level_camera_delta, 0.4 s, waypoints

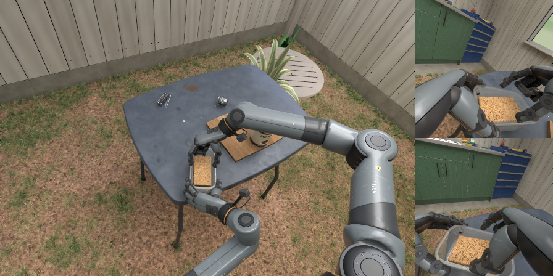R 86 757 458, -2 91 -42, -99 3 13, 43, tips 17 5 123, 27 86 125, 6 44 72, -13 40 65. L 92 786 393, -4 47 88, 99 -7 8, 82, tips 17 2 124, 28 -99 125, 6 -93 125, -17 -92 121. Camera 835, 11 80 59, 99 -13 0

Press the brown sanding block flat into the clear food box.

R509498502501500497499t500500500i500500500m500499503r500500502 L500500500500500500485t501486501i500512502m499504500r500500500
